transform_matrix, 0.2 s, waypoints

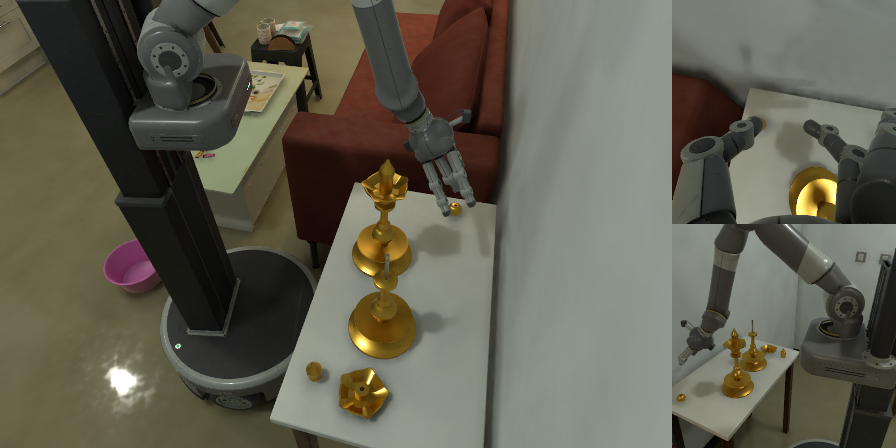R 674 9 928, 59 -4 -81, -6 -100 1, 55, tips 0 -41 176, 30 124 158, 0 38 178, -30 123 158. Base. Camera 467 -830 1672, -8 66 -74, 100 8 -4
matrix: 0.806 -0.063 0.589 0.674 -0.047 -0.998 -0.042 0.009 0.590 0.007 -0.807 0.928; gripper: 0.055; thumb: 0.000 -0.041 0.176; index: 0.030 0.124 0.158; middle: 0.000 0.038 0.178; ring: -0.030 0.123 0.158
base: 0.000 0.000 0.000

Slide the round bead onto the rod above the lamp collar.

matrix: 0.679 0.002 0.734 0.674 0.042 -0.998 -0.036 0.059 0.733 0.055 -0.678 0.843; gripper: 0.056; thumb: 0.000 -0.040 0.175; index: 0.030 0.124 0.157; ring: -0.030 0.125 0.157
base: 0.001 0.000 0.001
